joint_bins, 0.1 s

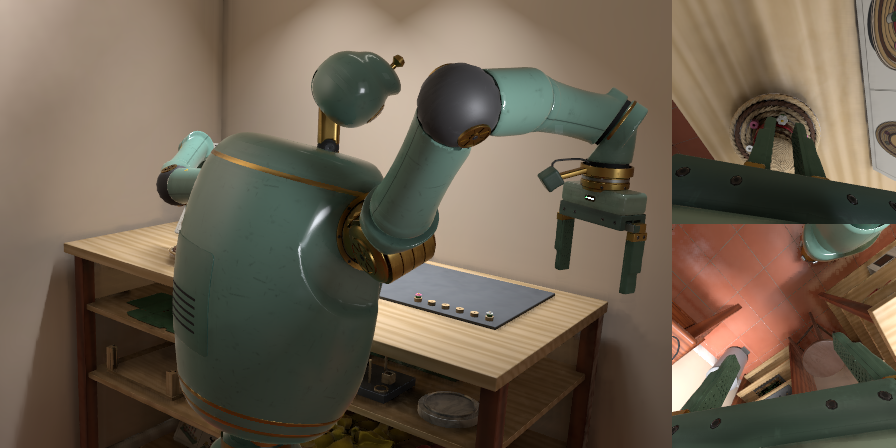R joints 38 136 -15 122 164 -97 42, 324 -422 278, 0 0 -100, 0 100 0, 110. L joints 133 114 -95 58 113 -128 -111, 142 794 86, 0 0 -100, 99 -14 0, 21. Torso joints 220. Base. Camera -490 -1164 565, 46 86 -22, 88 -47 5

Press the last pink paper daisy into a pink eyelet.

128 128 128 128 128 128 128 255 117 133 133 150 142 123 154 55 128 128 128 128
